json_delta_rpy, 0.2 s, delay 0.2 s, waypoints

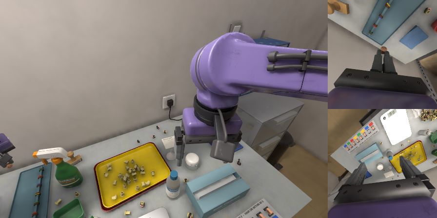R 341 -106 375, 0 0 -100, 0 100 0, 94. L 515 554 169, 19 23 -95, -76 65 0, 9. Base. Camera 136 -6 669, 80 -6 -60, -7 -100 0

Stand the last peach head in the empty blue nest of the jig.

{"right": {"position": {"x": 1.3, "y": 0.3, "z": 0.0}}, "left": {"position": {"x": 32.9, "y": -102.6, "z": 50.0}, "rotation": {"roll": -0.1, "pitch": 0.2, "yaw": -48.5}, "grip": 0.08}, "base": {"forward": 0.2, "left": 0.0, "turn_left": 0.0}}
